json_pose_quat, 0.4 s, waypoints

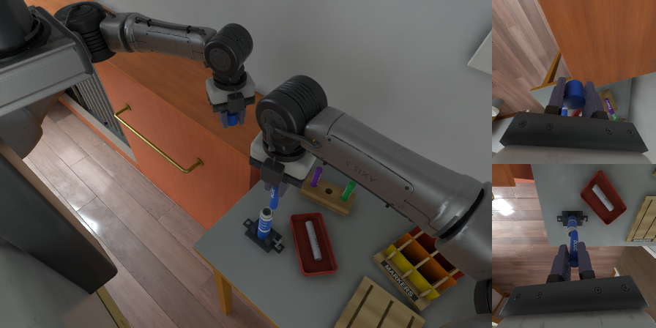R 404 -38 214, 1 0 -100, 26 -97 0, 15. L 485 176 175, 1 0 -100, 91 -42 1, 29. Base. Camera 148 -204 650, 44 43 -79, 72 -70 2
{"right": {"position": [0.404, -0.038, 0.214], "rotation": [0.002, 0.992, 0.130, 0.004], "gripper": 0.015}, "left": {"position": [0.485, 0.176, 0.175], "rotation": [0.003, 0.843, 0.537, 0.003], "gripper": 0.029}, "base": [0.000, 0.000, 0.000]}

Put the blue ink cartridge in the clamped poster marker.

{"right": {"position": [0.388, -0.035, 0.214], "rotation": [0.001, 0.992, 0.130, 0.001], "gripper": 0.005}, "left": {"position": [0.485, 0.176, 0.176], "gripper": 0.021}}
